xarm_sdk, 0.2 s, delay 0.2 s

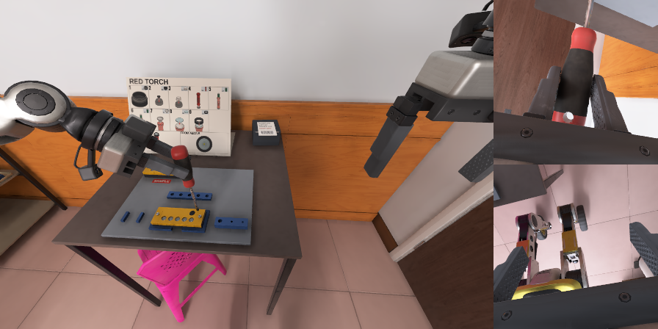R 300 -205 314, 0 0 -100, 0 -100 0, 110. L 385 153 224, 15 -77 -62, 98 20 0, 33. Base. Camera 124 5 461, 75 5 -66, 6 -100 0
right.set_servo_cartesian([300.4, -205.3, 313.6, -179.9, 0.1, -0.1])
right.set_gripper_position(850)
left.set_servo_cartesian([384.9, 152.6, 224.2, -179.6, 51.6, 101.8])
left.set_gripper_position(252)
base.move(0.0, 0.0, 0.0)

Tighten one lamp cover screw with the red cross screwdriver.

right.set_servo_cartesian([300.6, -205.4, 313.5, -180.0, 0.0, 0.0])
left.set_servo_cartesian([384.4, 152.7, 221.1, -179.8, 51.6, 101.7])
left.set_gripper_position(0)
base.move(-0.2, 0.0, 0.0)
